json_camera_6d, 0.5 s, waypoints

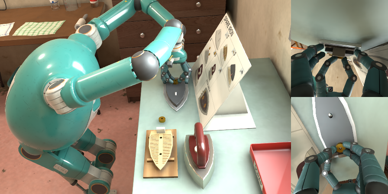R 129 -74 1414, 9 80 59, -95 -10 28, 14, tips 0 -16 145, 12 16 146, -12 16 146. L 131 -74 1450, -7 96 -27, 100 5 -7, 76, tips 0 47 146, 12 -47 147, -12 -46 146. Base. Camera 830, -9 -80 -59
{"right": {"position": [0.129, -0.074, 1.414], "rotation": [-0.283, 0.587, -0.759, -0.955, -0.096, 0.282], "gripper": 0.014, "thumb": [0.000, -0.016, 0.145], "index": [0.012, 0.016, 0.146], "middle": [-0.012, 0.016, 0.146]}, "left": {"position": [0.131, -0.074, 1.450], "rotation": [0.056, 0.269, 0.961, 0.996, 0.051, -0.072], "gripper": 0.076, "thumb": [0.000, 0.047, 0.146], "index": [0.012, -0.047, 0.147], "middle": [-0.012, -0.046, 0.146]}, "base": [0.000, 0.000, 0.000]}

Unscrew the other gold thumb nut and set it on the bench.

{"right": {"position": [0.129, -0.073, 1.415], "rotation": [0.762, 0.314, -0.567, -0.640, 0.503, -0.581], "gripper": 0.001, "thumb": [0.000, -0.003, 0.140], "index": [0.012, 0.005, 0.142], "middle": [-0.012, 0.007, 0.143]}, "left": {"position": [0.131, -0.069, 1.455], "rotation": [0.057, 0.262, 0.963, 0.996, 0.053, -0.073], "gripper": 0.061, "thumb": [0.000, 0.022, 0.143], "index": [0.012, -0.006, 0.138], "middle": [-0.012, -0.046, 0.146]}, "base": [0.000, 0.000, 0.000]}
